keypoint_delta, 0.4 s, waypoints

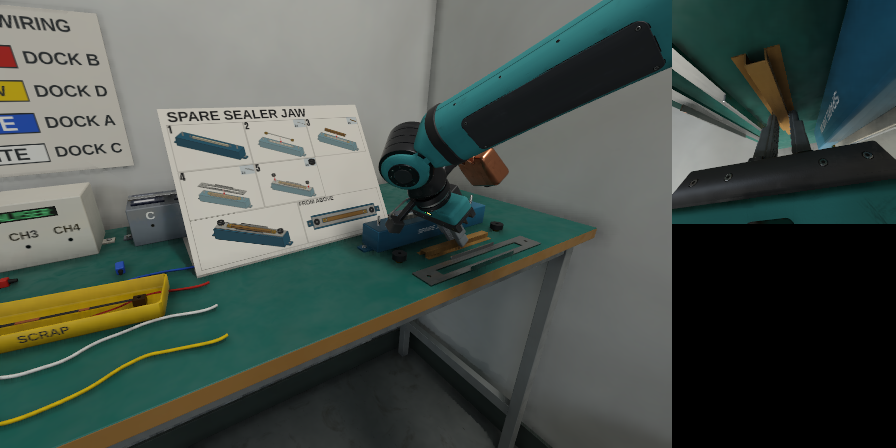R 238 259 570, 55 78 31, -50 0 87, 16. Camera 278, 0 37 93, 100 1 0

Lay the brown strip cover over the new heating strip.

R499484502492500513507500486
